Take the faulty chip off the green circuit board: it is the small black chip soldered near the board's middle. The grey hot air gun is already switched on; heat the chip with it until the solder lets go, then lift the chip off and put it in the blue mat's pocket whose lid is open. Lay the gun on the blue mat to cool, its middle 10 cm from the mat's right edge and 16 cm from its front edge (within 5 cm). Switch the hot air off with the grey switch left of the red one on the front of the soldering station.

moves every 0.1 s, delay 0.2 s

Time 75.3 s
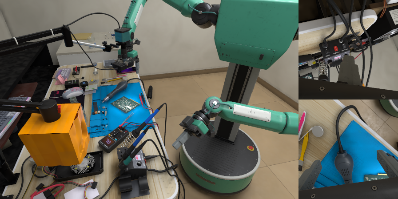C535 R469632514502600504587500451109e502518576 L523641369429545446531451418000e652620376

hold
hold
hold
hold
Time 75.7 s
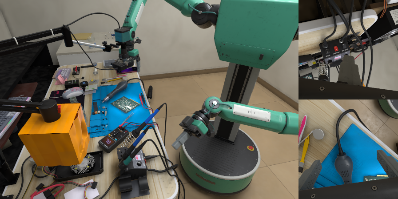C535 R470631515503600504587500451109e503517577 L522642369429545446531451418000e652620376

L495504495
L487510489500499500500
L479515483
R501499501 L475518480
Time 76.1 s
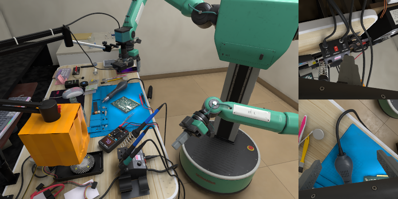C535 R470631515503600504587500451109e503517577 L522642368429545446531451418000e652620376

L474519479500499500500e474494508
L474518479e472493508
L477515481e474494509
L481512485e477496509
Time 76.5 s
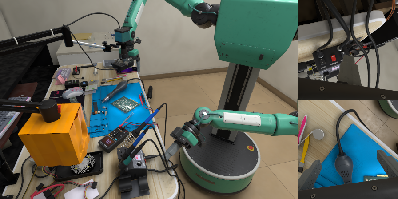C535 R470631515503600504587500451109e503517577 L512650360430546445532452419000e643619379

L486506491e482495507
L490502496e486496505
L492499498e488496505
L493499498e489496504
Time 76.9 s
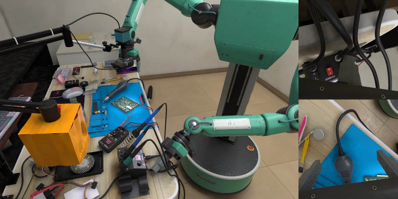C535 R470631515503600504587500451109e503517577 L503656354430546445532451419000e634617382

R501499500 L496499499
hold
L500498500
hold
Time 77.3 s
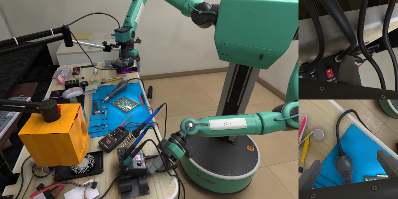C535 R470631515503600504587500451109e503517577 L500656353430546445532451419000e630616383

L501498500
L508497502
L517496506
L525492512
L529486519
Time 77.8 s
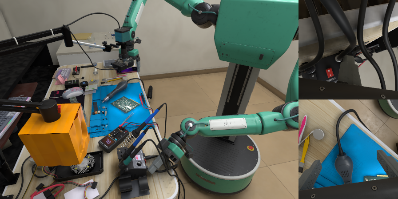C535 R470631515503600504587500451109e503517577 L500656353430546445532451419000e631616383

L532479524500499501500e528506490
L535477527
L536477528
L534478527500500500540
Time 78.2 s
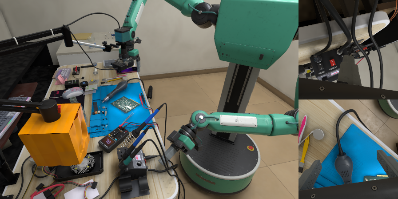C535 R470631515503600504587500451109e503517577 L512650360430545445533452419000e643619379

L527482521500500500540
L519488514500500500540
L510494507500500500540e504498497
L504498502500500500540
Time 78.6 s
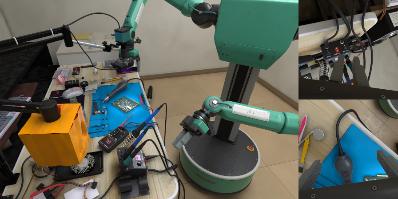C535 R470631515503600504587500451109e503517577 L525642371430545445533452419028e653622377

L501499500500500500523
hold
hold
hold
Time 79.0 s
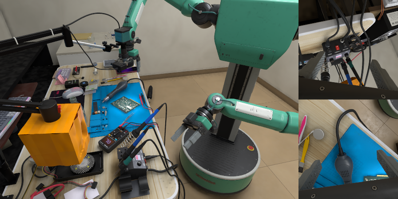C535 R470631515503600504587500451109e502517577 L527640373430545445533452419090e655621376

hold
hold
hold
hold
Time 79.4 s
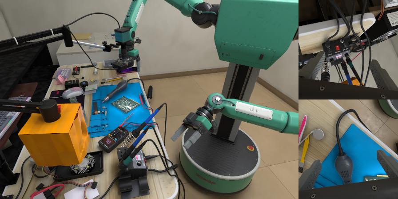C535 R470631515503600504587500451109e503517577 L527640373430546445533452419090e655621376

hold
hold
hold
hold
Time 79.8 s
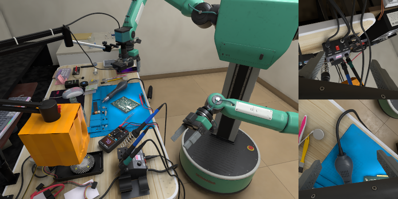C535 R470631515503600504587500451109e503517577 L527640373430546445533452419090e655621376

done
